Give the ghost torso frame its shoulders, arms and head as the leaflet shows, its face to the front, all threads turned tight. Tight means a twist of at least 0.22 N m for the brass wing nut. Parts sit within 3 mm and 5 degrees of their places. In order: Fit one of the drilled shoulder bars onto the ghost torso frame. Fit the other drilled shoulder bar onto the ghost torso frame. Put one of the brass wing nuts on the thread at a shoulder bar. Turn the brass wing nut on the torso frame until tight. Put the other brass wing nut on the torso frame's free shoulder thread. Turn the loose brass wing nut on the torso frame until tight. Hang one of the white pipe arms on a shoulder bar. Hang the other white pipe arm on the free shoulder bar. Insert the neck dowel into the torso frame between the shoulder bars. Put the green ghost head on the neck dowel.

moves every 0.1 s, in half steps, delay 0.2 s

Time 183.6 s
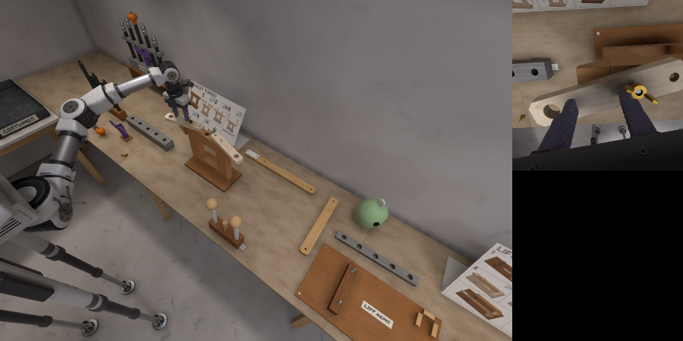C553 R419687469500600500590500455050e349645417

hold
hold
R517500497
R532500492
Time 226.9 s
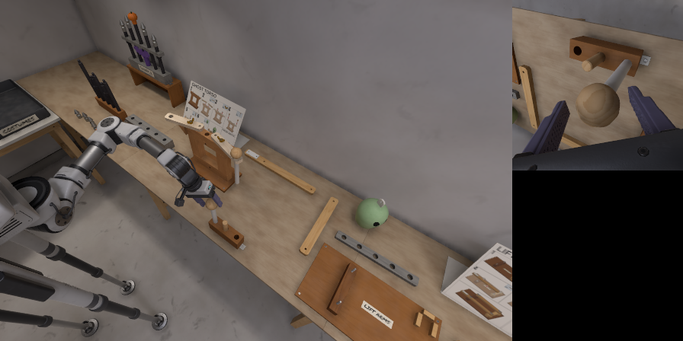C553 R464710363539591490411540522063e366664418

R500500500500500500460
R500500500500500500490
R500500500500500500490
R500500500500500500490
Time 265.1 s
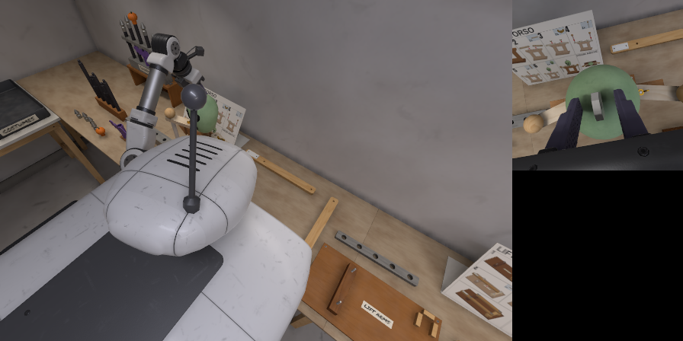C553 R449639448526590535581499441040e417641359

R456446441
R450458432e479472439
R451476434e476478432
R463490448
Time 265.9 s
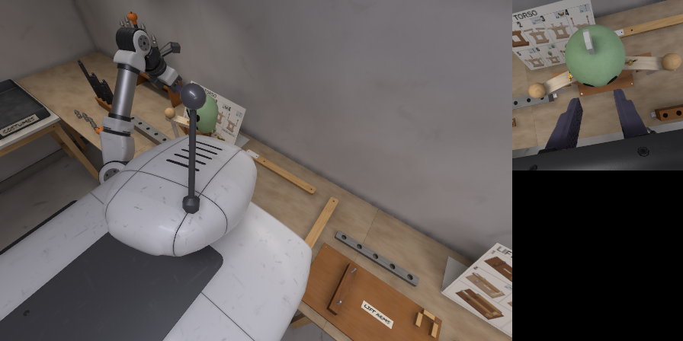C553 R435628430526590535581500441040e411636343

hold
hold
hold
hold
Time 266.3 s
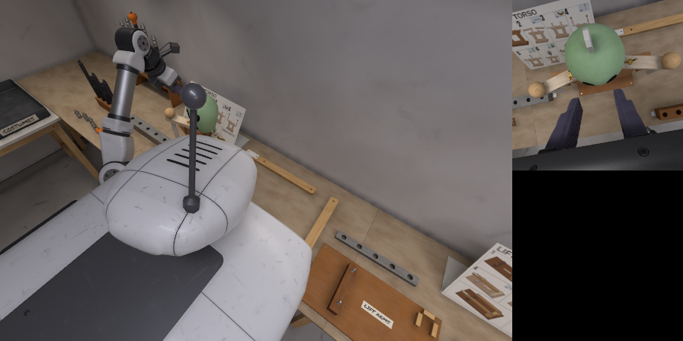C553 R435628430526590535581499441040e411636343

hold
hold
hold
hold
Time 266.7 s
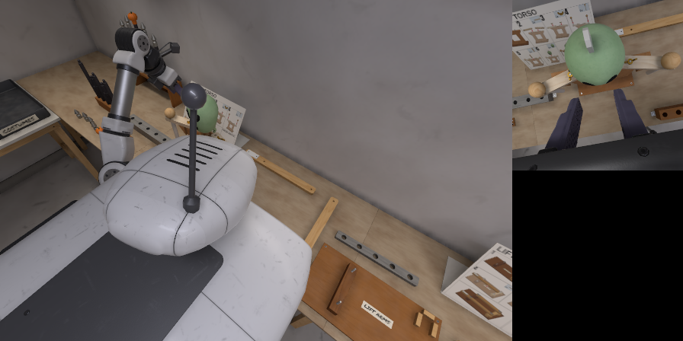C553 R435628430526590535581499441040e411636343

done
